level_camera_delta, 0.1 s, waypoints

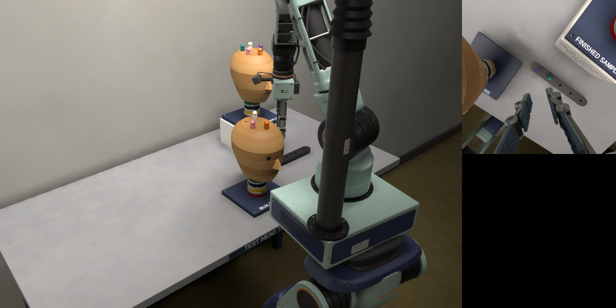R 152 693 1342, 1 100 -1, 0 1 100, 32. Base. Camera 851, -1 50 86, 100 1 0

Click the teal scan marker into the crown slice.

R501526510502489501503 B500499500
